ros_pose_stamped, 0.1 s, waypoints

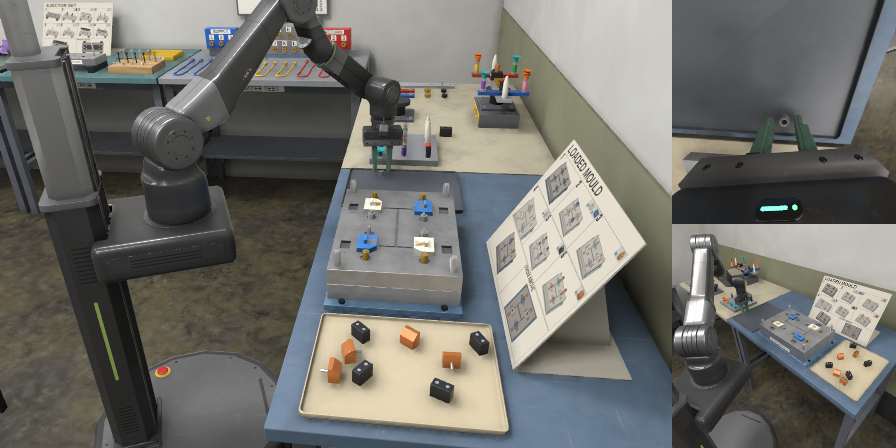R 640 208 32, 0 0 -100, -97 23 0, 28. Base. Camera 104 -1207 687, 23 84 -49, 96 -28 -2
pose: {position: {x: 0.6401, y: 0.2081, z: 0.0319}, orientation: {x: 0.618, y: -0.786, z: -0.002, w: 0.002}}
gripper: {position: 0.0285}
base: {forward: 0.0000, left: 0.0000, turn_left: 0.000}

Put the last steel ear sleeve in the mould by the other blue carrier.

pose: {position: {x: 0.6401, y: 0.2081, z: 0.0219}, orientation: {x: 0.623, y: -0.783, z: -0.004, w: 0.001}}
base: {forward: 0.0002, left: -0.0003, turn_left: 0.000}
